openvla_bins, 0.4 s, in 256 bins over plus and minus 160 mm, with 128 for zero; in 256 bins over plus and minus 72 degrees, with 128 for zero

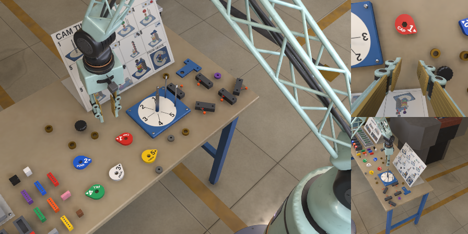R -237 -16 1242, -5 59 80, -88 35 -32, 40. Camera 1860, 5 -59 -80

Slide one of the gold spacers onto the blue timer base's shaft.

106 152 111 129 115 110 57
